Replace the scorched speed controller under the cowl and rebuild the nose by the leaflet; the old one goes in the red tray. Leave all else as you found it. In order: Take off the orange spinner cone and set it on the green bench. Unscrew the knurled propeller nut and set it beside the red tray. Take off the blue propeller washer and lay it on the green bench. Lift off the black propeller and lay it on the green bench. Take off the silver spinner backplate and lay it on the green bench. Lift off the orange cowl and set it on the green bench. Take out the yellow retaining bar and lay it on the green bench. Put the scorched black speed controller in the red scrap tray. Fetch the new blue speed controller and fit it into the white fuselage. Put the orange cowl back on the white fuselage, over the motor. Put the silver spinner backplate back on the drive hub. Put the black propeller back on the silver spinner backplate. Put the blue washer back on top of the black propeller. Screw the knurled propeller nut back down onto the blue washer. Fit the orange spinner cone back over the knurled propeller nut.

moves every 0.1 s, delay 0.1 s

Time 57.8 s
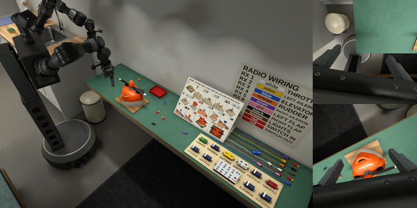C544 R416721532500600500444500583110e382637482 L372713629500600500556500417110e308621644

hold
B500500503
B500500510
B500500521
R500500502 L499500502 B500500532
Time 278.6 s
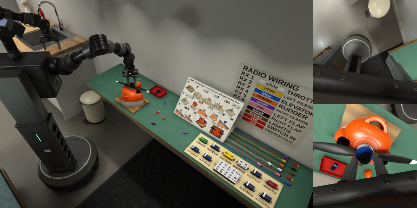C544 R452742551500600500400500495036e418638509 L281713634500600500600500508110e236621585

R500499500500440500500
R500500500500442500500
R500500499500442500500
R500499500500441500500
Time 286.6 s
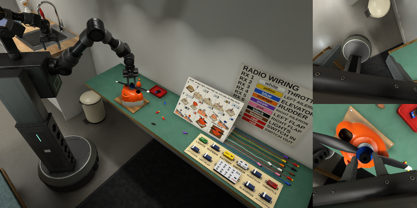C544 R452741551500600500597500524036e412625528 L281713634500600500600500508110e236621585

R500499500500442500500
R499500500500446500500
R499500500500455500464
R500500500500473500500
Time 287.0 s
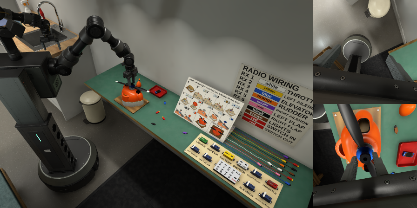C544 R452741551500600500550500586036e410623534 L281713634500600500600500508110e236621585

R500500500500490500500
hold
hold
hold
R500504500
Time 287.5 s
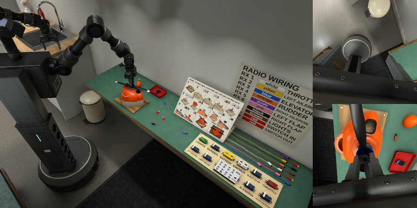C544 R452741551500600500536500593024e410623536 L281713634500600500600500508110e236621585

R500507500500502500500
R500510500500509501500
R501512500500519501500
R501512499500536501500
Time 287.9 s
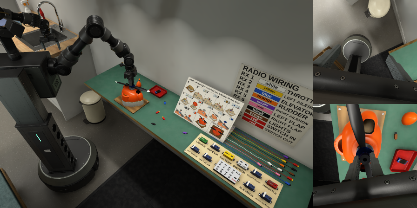C544 R452742551501600500548500588024e411624535 L280713634500600500600500508110e236621585

R500511499500552501500
R500510499500560501500
R500509499500561501500
R500509499500562501500
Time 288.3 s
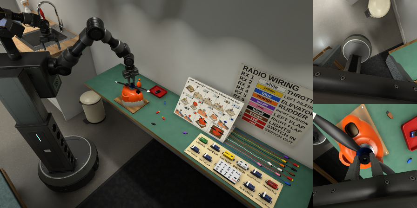C544 R452742551501600500593499537024e412625530 L280713634500600500600500508110e236621585

R500509499500562501500
R500509499500562501500
R500509499500562501500
R499509499500562501500
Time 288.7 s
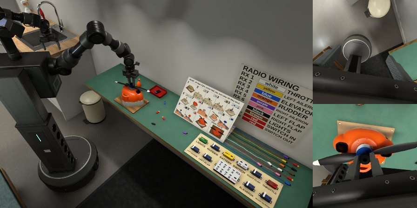C544 R452742551501600501587500451024e413627524 L280713634500600500600500508110e236621585

R499509500499562501500
R499509500499561501500
R499509500500562501500
R499509500500562501500
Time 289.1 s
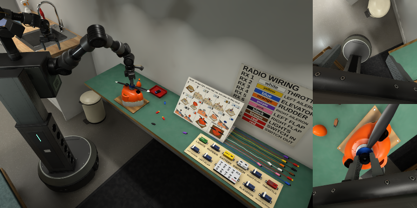C544 R453742551501600500517500401024e415630519 L280713634500600500600500508110e236621585

R499509500500561501500
R499509500500562501500
R499509500500562501500
R500509500500561501500
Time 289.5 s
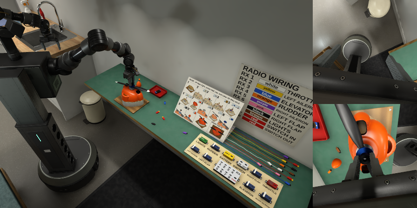C544 R452742551501600500434501425024e417634514 L280713634500600500600500508110e236621585

R500509500500561501500
R500509501500562501500
R500509501500562501500
R500509501500561501500
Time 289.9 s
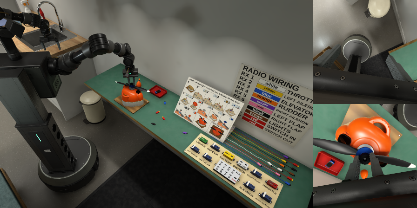C544 R452742551501600500400501504024e419638510 L280713634500600500600500508110e236621585

R500509501500560500500
R500507501500556500500
R500504500500548501500
R500502500500529501500
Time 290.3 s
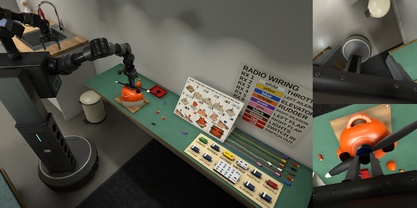C544 R452742551501600500435501576024e420643506 L280713634500600500600500508110e236621585

R500499500500511500512
hold
hold
hold
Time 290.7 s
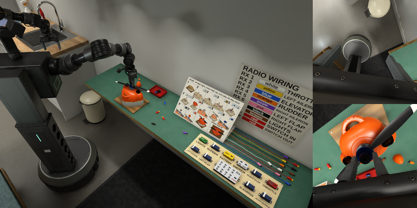C544 R452742551500600500448500586036e420643505 L281713634500600500600500508110e236621585

R500500500500497500500
R500500500500483500500
R500500500500465500500
R499500500500452500500
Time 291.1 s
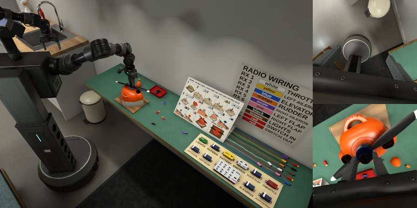C544 R452742551500600500435501576036e420643506 L281713634500600500600500508110e236621585

R499499500500445500500e495488508
R499499500500442500500
R500500500500441500500
R500500500500441500500
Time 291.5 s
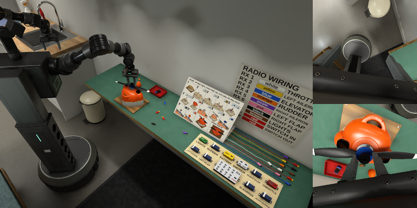C544 R452742551500600500400500506036e418639509 L281713634500600500600500508110e236621585

R500500500500441500500
R500500499500441500500
R500500499500442500500
R500499500500442500500
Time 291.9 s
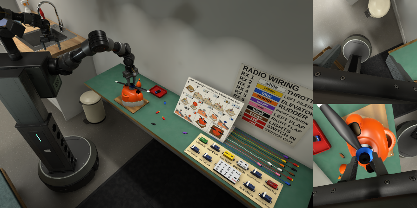C544 R452742551500600500431500428036e417635512 L281713634500600500600500508110e236621585

R499499501500441500500
R499500500500440500500
R500500500500441500500
R500500500500442500500
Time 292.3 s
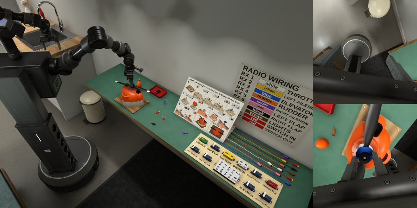C544 R452742551500600500520500402036e415631518 L281713634500600500600500508110e236621585

R500500500500441500500
R500500500500441501500e496491515
R500500500500441501500
R499500500500441500500
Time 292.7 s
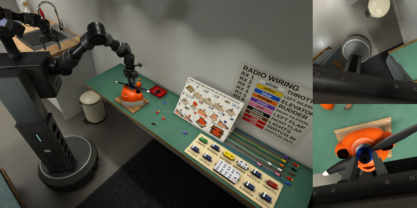C544 R452742551499600500587500452036e414627524 L281713634500600500600500508110e236621585

R499500500501441500500
R500499499501441500500
R500499499500442500500
R500500500500441500500
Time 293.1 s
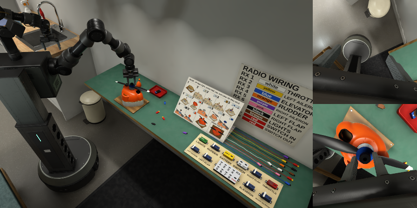C544 R452742551500600500594500534036e412625529 L281713634500600500600500508110e236621585

R500500500500441500500
R500500500500447500500
R499500499500455500464
R499499500500474500500
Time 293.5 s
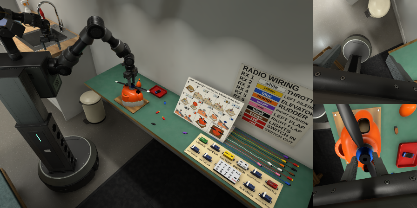C544 R452742551500600500550500586036e411624534 L281713634500600500600500508110e236621585

R500499500500490500500
hold
hold
hold
R500504500
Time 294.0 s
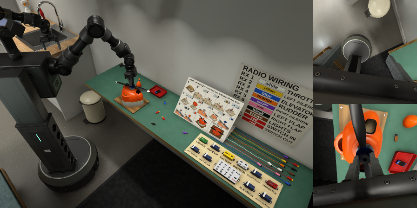C544 R452742551500600500536500593024e411623535 L281713634500600500600500508110e236621585

R500507500500502500500
R500510500500509500500
R500513500500519501500
R500512500500536501500
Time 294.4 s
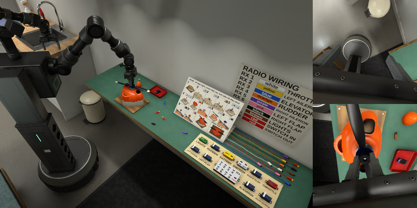C544 R452742551501600500544500590024e411624535 L280713634500600500600500508110e236621585

R500511499500552501500
R500510499500560501500
R500509499500563501500
R500509499500562501500
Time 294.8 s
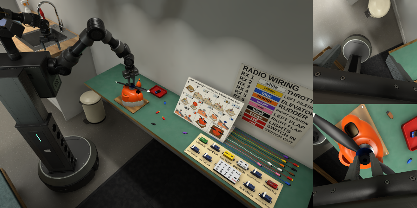C544 R452742551501600500593499537024e413625530 L280713634500600500600500508110e236621586

R500509499500562501500
R499509499500562501500
R499509499500561501500
R499509499500562501500
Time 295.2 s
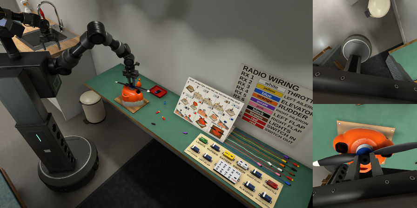C544 R452742551501600500587500452024e414628524 L280713634500600500600500508110e236621585

R499509500500562501500
R499509500499561501500
R499509500500562501500
R499509500500562501500
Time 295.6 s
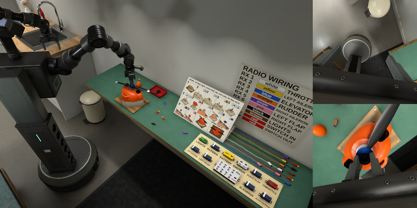C544 R453743551501600500507500400024e416632517 L280713634500600500600500508110e236621585

R499509500500562501500
R499509500500562501500
R499509500500562501500
R499509500500562501500
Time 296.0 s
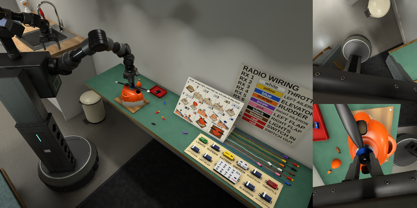C544 R452743551501600500434501425024e417635513 L280713634500600500600500508110e236621585

R499509500500561501500
R499509500500562501500
R500509501501562501500
R500509501501561501500
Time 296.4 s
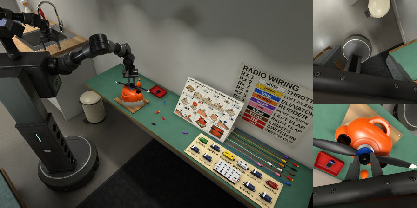C544 R452743551501600500400501504024e419639509 L280713634500600500600500508110e236621585

R500509500500560501500
R500507500500556501500
R500504500500547501500
R500502500500528501500
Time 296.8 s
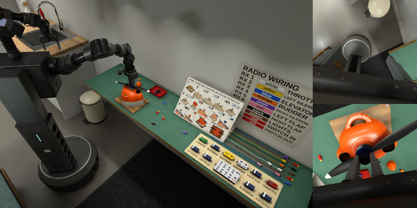C544 R452743551501600500435500576024e420643506 L280713634500600500600500508110e236621585

R499499500500511500512
R499499500500503500500
hold
hold
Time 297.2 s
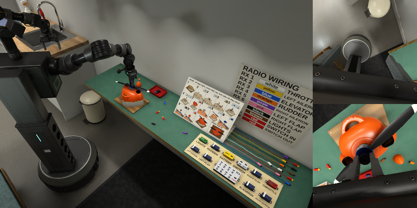C544 R452743551500600500449500586024e421644505 L281713634500600500600500508110e236621585

hold
hold
R500500500500497500500
R500500500500482500500
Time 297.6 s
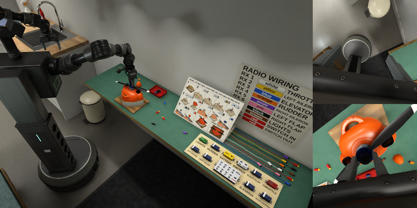C544 R452742551500600500448500586036e421644505 L281713634500600500600500508110e236621585

R500500500500465500500
R499500500500451500500
R499499500500445500500e495488509
R500499500500442500500
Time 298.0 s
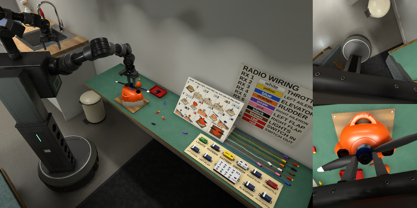C544 R452743551500600500411500546036e420642506 L281713634500600500600500508110e236621585

R500499500500441500500
R500500500500441500500
R500500499500441500500
R500500499500440500500
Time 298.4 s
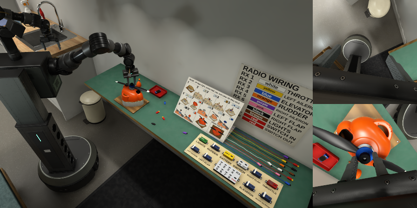C544 R452742551500600500407500464036e418637510 L281713634500600500600500508110e236621585

R500499500500441500500
R499499500501442500500
R499499500501441500500
R500500500500441500500
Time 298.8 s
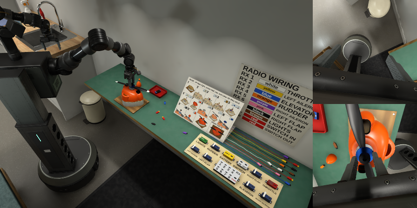C544 R452742551500600500467500406036e416633514 L281713634500600500600500508110e236621585

R500500500500441500500
R500500500500441500500
R500499500500442500500
R500499500501442500500
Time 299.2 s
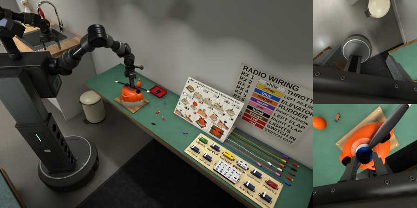C544 R452742551500600500550500413036e415630519 L281713634500600500600500508110e236621585

R499499500501440500500
R499500499500440500500
R500500500500441500500
R500500500500441500500
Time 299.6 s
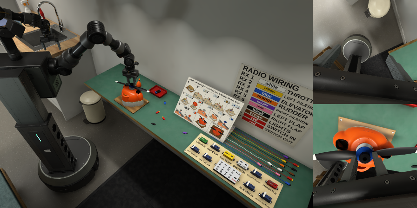C544 R452742551500600500598500481036e413627524 L281713634500600500600500508110e236621585

R500499500500441500500
R499499500500441500500
R499499500500441500500
R500500500500447500500e496496516
